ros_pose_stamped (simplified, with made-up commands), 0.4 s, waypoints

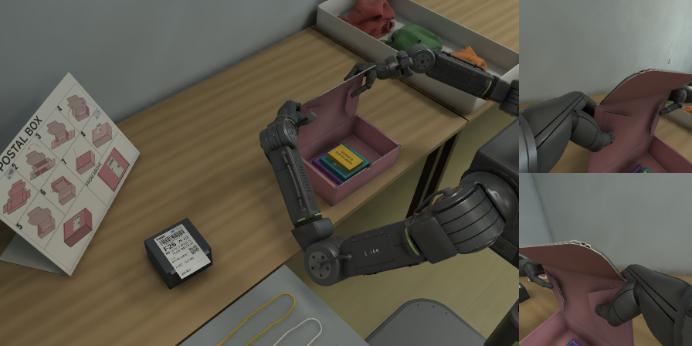R 573 -80 189, -4 79 -61, 97 17 17, 4, tips 13 28 103, 14 46 104, 3 44 104, -11 42 103, -23 44 92. L 578 76 188, -8 -79 -61, -96 24 -18, 3, tips 12 -30 103, 17 -47 104, 3 -44 104, -10 -44 102, -23 -87 86. Base. Camera -98 827 1076, 51 -44 -74, -65 -76 1
right_pose: {position: {x: 0.5733, y: -0.0802, z: 0.1891}, orientation: {x: -0.546, y: -0.711, z: -0.340, w: 0.286}}
right_gripper: {position: 0.0040}
right_thumb: {thumb_x: 0.0126, thumb_y: 0.0284, thumb_z: 0.1029}
right_index: {index_x: 0.0145, index_y: 0.0461, index_z: 0.1041}
right_middle: {middle_x: 0.0030, middle_y: 0.0439, middle_z: 0.1041}
right_ring: {ring_x: -0.0108, ring_y: 0.0420, ring_z: 0.1025}
right_little: {little_x: -0.0231, little_y: 0.0437, little_z: 0.0921}
left_pose: {position: {x: 0.5783, y: 0.0762, z: 0.1883}, orientation: {x: 0.521, y: -0.729, z: 0.332, w: 0.295}}
left_gripper: {position: 0.0030}
left_thumb: {thumb_x: 0.0116, thumb_y: -0.0296, thumb_z: 0.1029}
left_index: {index_x: 0.0171, index_y: -0.0467, index_z: 0.1042}
left_middle: {middle_x: 0.0033, middle_y: -0.0437, middle_z: 0.1040}
left_ring: {ring_x: -0.0105, ring_y: -0.0437, ring_z: 0.1023}
left_little: {little_x: -0.0234, little_y: -0.0872, little_z: 0.0861}
base: {forward: 0.0000, left: 0.0000, turn_left: 0.000}

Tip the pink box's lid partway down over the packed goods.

right_pose: {position: {x: 0.5564, y: -0.0890, z: 0.1846}, orientation: {x: -0.522, y: -0.730, z: -0.373, w: 0.235}}
right_gripper: {position: 0.0000}
right_thumb: {thumb_x: 0.0114, thumb_y: 0.0468, thumb_z: 0.0962}
right_index: {index_x: 0.0163, index_y: 0.0324, index_z: 0.0996}
right_middle: {middle_x: 0.0039, middle_y: 0.0339, middle_z: 0.1001}
right_ring: {ring_x: -0.0100, ring_y: 0.0365, ring_z: 0.1009}
right_little: {little_x: -0.0231, little_y: 0.0407, little_z: 0.0921}
left_pose: {position: {x: 0.5602, y: 0.0698, z: 0.1841}, orientation: {x: 0.497, y: -0.747, z: 0.368, w: 0.245}}
left_gripper: {position: 0.0002}
left_thumb: {thumb_x: 0.0116, thumb_y: -0.0466, thumb_z: 0.0959}
left_index: {index_x: 0.0171, index_y: -0.0347, index_z: 0.0992}
left_middle: {middle_x: 0.0044, middle_y: -0.0367, middle_z: 0.1010}
left_ring: {ring_x: -0.0105, ring_y: -0.0407, ring_z: 0.1023}
left_little: {little_x: -0.0234, little_y: -0.0874, little_z: 0.0866}
base: {forward: -0.0008, left: -0.0001, turn_left: 0.000}
